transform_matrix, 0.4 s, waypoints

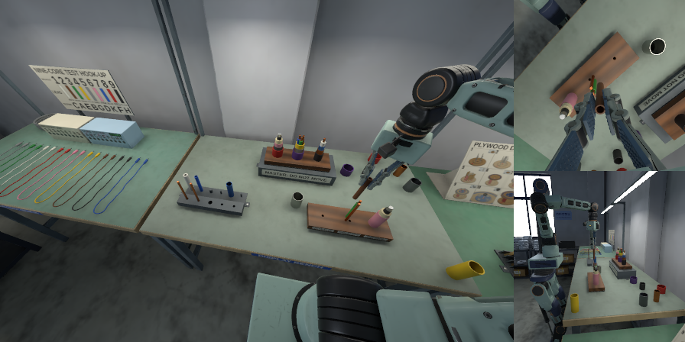R 381 -131 1144, 0 1 -100, 47 88 1, 14. Base. Head 10 48. Camera -2 148 1554, 66 12 -74, 17 -98 0
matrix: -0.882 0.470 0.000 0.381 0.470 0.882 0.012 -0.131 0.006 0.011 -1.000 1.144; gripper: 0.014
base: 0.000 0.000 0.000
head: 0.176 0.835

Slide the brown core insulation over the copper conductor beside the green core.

matrix: -0.865 0.502 0.002 0.378 0.502 0.865 0.005 -0.154 0.001 0.005 -1.000 1.147; gripper: 0.007
head: 0.178 0.834
